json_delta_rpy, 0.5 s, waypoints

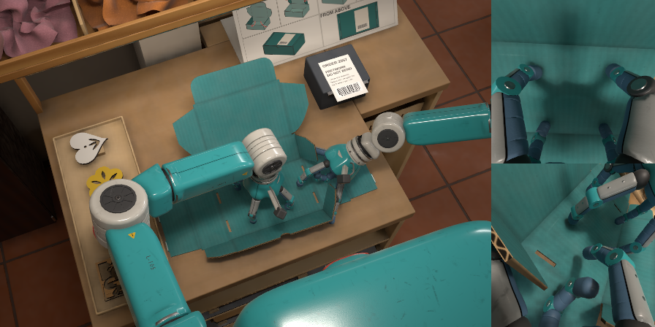R 407 -53 13, 0 78 -63, 100 -1 -2, 126, tips 0 -101 104, 25 0 124, 0 99 106, 17 0 79. L 412 50 14, 1 -1 -100, -73 68 -1, 100, tips 0 58 123, 56 0 122, 0 -55 123, -61 0 123. Base. Camera -56 225 1168, 43 -13 -89, -33 -94 -2

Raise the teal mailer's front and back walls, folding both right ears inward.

{"right": {"position": {"x": 1.8, "y": 4.2, "z": 8.0}, "rotation": {"roll": 6.0, "pitch": -0.5, "yaw": 0.5}, "thumb": {"thumb_x": 0.0, "thumb_y": -0.6, "thumb_z": 0.4}, "index": {"index_x": -1.1, "index_y": 0.0, "index_z": -0.2}, "middle": {"middle_x": 0.0, "middle_y": 1.9, "middle_z": -2.0}, "ring": {"ring_x": 0.3, "ring_y": 0.0, "ring_z": -0.4}}, "left": {"position": {"x": -3.2, "y": 1.8, "z": -14.2}, "rotation": {"roll": -0.1, "pitch": 0.4, "yaw": -0.3}, "grip": 0.80, "thumb": {"thumb_x": 0.0, "thumb_y": -0.8, "thumb_z": 0.5}, "index": {"index_x": 0.8, "index_y": 0.0, "index_z": 0.6}, "middle": {"middle_x": 0.0, "middle_y": -1.5, "middle_z": 0.4}, "ring": {"ring_x": 4.3, "ring_y": 0.0, "ring_z": 1.2}}}
